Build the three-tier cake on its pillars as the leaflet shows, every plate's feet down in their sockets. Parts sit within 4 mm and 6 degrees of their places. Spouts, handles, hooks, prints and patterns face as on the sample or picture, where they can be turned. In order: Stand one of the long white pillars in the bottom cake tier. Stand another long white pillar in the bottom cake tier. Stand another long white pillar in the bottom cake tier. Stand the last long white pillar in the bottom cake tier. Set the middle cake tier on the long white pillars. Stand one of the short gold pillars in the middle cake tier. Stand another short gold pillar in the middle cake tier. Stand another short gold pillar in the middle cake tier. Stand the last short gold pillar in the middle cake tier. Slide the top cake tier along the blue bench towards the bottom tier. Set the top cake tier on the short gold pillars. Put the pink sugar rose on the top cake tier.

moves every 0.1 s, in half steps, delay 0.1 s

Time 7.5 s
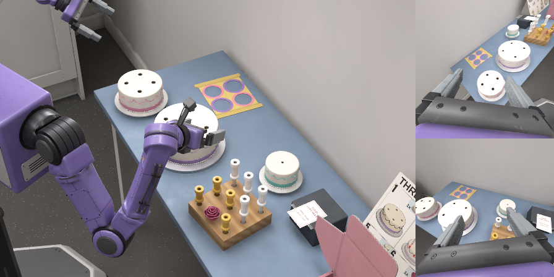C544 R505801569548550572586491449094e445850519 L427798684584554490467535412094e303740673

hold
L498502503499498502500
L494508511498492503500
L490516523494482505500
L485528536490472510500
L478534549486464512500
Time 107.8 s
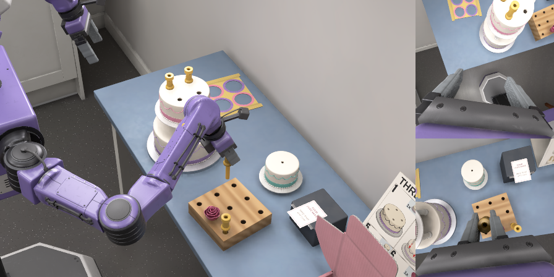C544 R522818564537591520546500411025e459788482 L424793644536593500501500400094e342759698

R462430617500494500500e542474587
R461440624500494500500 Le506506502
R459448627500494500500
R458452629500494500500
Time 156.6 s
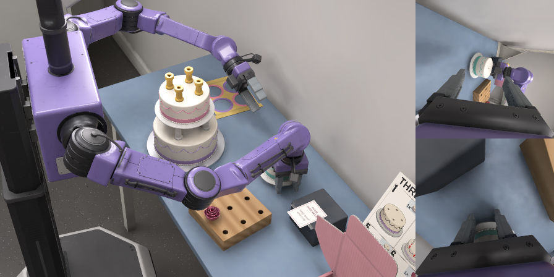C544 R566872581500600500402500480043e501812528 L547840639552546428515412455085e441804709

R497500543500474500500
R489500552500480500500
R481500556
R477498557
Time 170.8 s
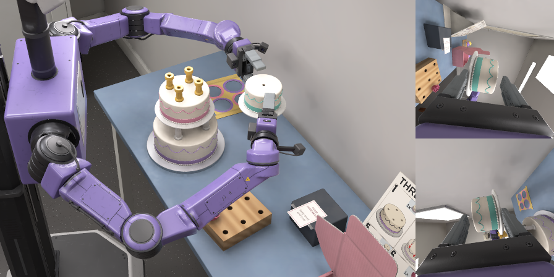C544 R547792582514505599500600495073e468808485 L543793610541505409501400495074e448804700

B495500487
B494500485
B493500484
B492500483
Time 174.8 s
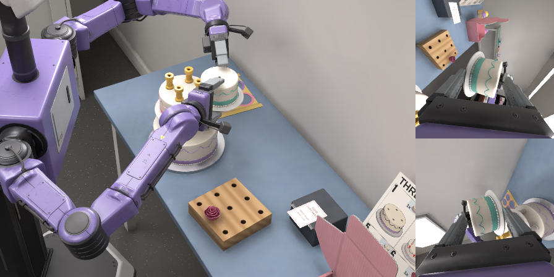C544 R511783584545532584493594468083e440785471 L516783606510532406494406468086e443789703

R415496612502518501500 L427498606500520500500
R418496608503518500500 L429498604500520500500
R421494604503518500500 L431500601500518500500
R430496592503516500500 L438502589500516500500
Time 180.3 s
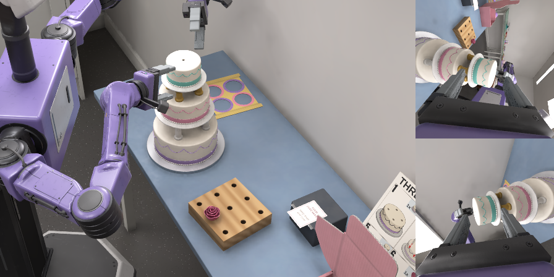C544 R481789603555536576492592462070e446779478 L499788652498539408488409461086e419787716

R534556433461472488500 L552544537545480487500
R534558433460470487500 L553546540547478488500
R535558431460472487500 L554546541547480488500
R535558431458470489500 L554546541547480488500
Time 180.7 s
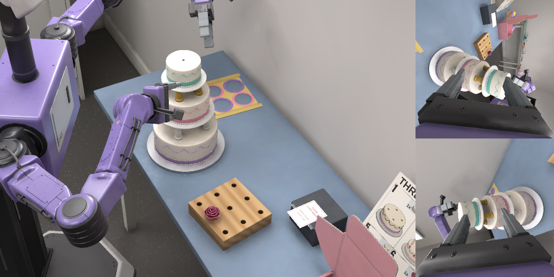C544 R486798593546548574504583444070e439777471 L507795658510560420487421440086e422786715

R535560431458470489500 L554544541547480488500
R535560431457470487500 L553542543548478486500
R533560430458470486500 L551542541548478486500
R533560430458470486500 L550542543546478485500e516504495
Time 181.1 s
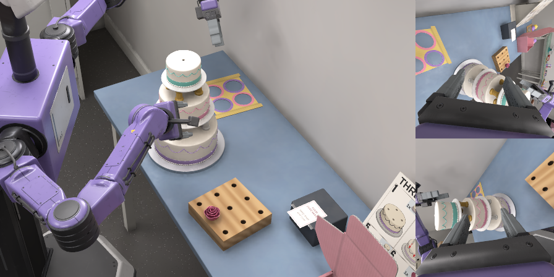C544 R492807582538562569520567429070e436776468 L515802665523577440491440420086e425785714

R536560429460470487500 L552540544545480487500
R537560428458472489500 L552540544545480487500
R537558428457472487500 L552538544547480488500
R537558428457472487500 L552538544547480488500
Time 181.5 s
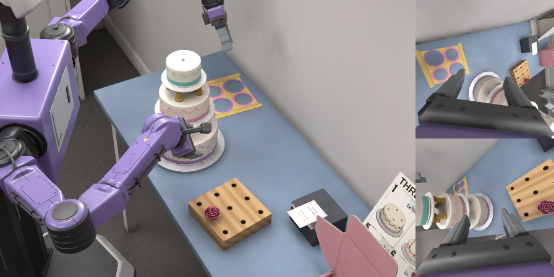C544 R497817571533573559536548420070e435776467 L523808672534587464497462407086e427786713

R537556428457472487500 L549536542547480488500
R537558428460472487500 L545534539542480487500
R537558428460472487500 L539530535538484489500
R537566428460472487500 L529522527529488492500
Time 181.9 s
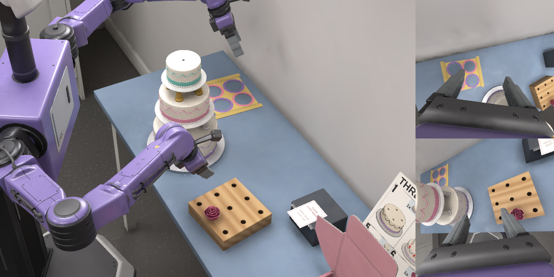C544 R503826560530584546551527418070e435775468 L531814678542590490506487401086e431785711

R536574429460472487500 L520514520519492494500
R529588445467478490500 L512506511511494496500
R520594460478484493500
R510580480487492498500
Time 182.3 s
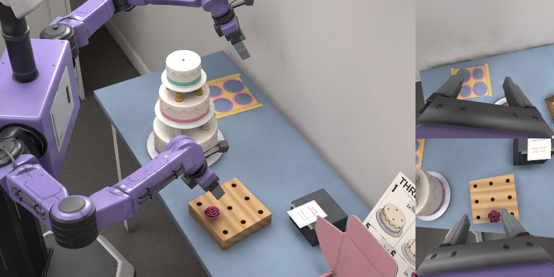C544 R509837549530590532565506424070e437775469 L536817682546589505511499401086e433785710

R504560491
R501534496
hold
hold
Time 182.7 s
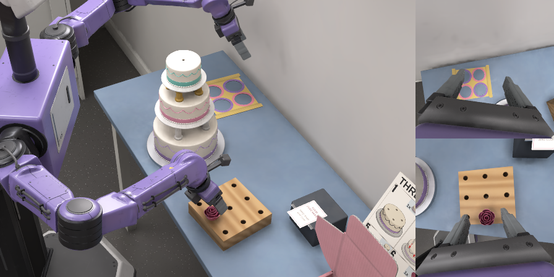C544 R510848546530591528567501426070e439778471 L536817682547588506512500401086e434785709

hold
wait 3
R500512500
R500526500
R500546500
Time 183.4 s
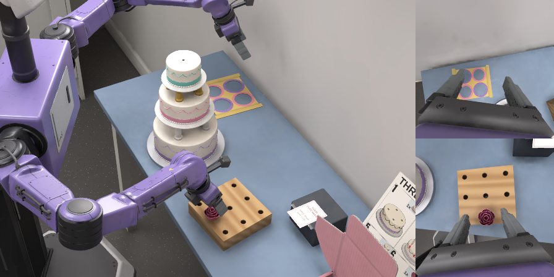C544 R510849546530591528567501426070e439778471 L536817682547588506512500401086e434785709

R500556500
R498554499
R498542499
R498526499
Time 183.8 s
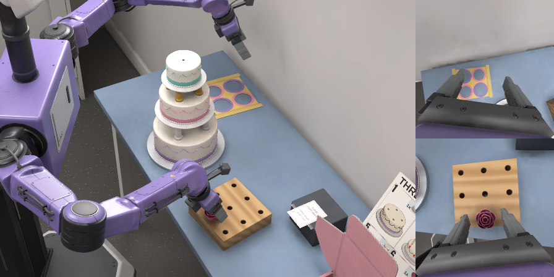C544 R510857546530591528567501426070e440781471 L536817682547588506512500401086e434785709

hold
hold
R500500500500500500497
hold
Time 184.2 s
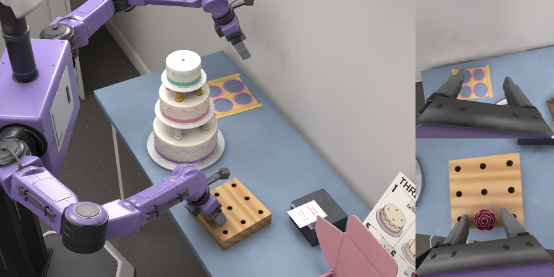C544 R510860546530591528567501426070e441783472 L536817682547588506512500401086e434785709

R500500500500500500497
R500500500500500500497
R500500500500500500497
R500500500500500500497
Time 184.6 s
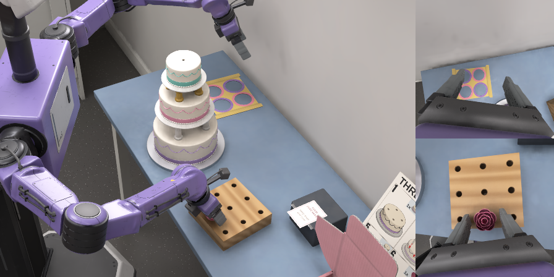C544 R510860546530591528567501426064e441783472 L536817682547588506512500401086e434785709

R500500500500500500497
R500500500500500500497
R500500500500500500497
R500498500500500500497
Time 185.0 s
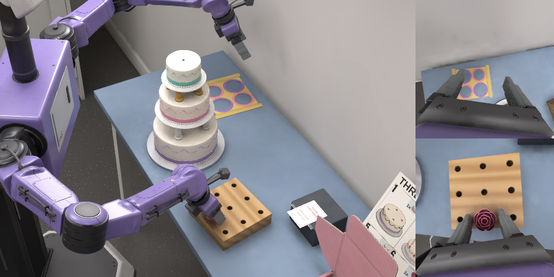C544 R510860546530591528567501426058e441783472 L536817682547588506512500401086e434785709

R500498500500500500497
R500498500500500500497
R500500500500500500497
R500500500500500500497
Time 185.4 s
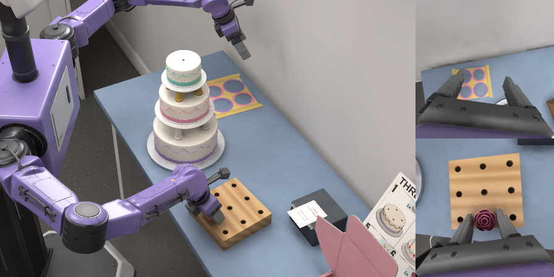C544 R510860546530591528567501426052e441783472 L536817682547588506512500401086e434785709

R500500500500500500497
R500500500500500500497
R498500499500500500497
R498500499500500500497
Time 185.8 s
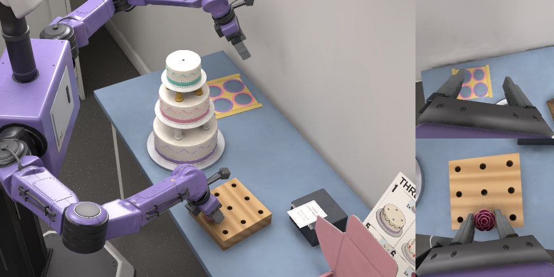C544 R510860546530591528567501426046e441783472 L536817682547588506512500401086e434785709

hold
R500500500500500500497
R500498500
R500484500
R500464500
R499428502
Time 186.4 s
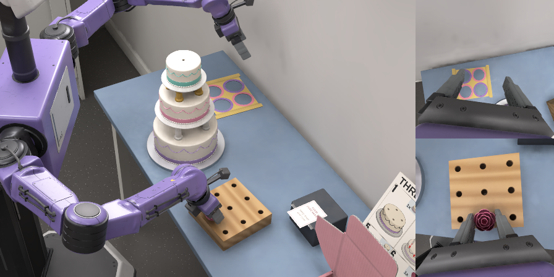C544 R510860546530591528567501426045e441782472 L536817682547588506512500401086e434785709

R499394504
R495370514
R489360527500502500500
R482360544
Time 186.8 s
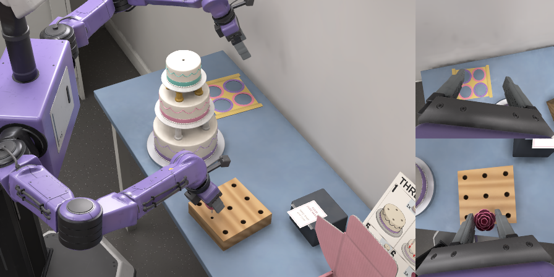C544 R510846546530591528567501426045e439777471 L536817682547588506512500401086e434785709

R477364560498502499500
R470374575500504500500
R465386589
R461398601500506500500
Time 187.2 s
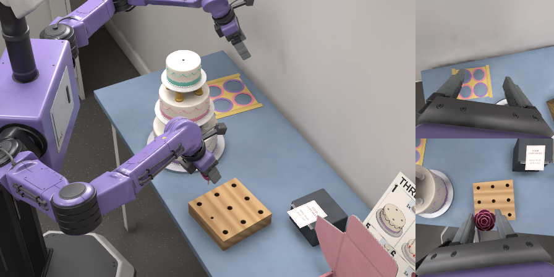C544 R507824554531591527566500425045e439767474 L536817682547588506512500401086e434785709

R459406610
R457412616500506500500
R456414617500506500500
R456414617
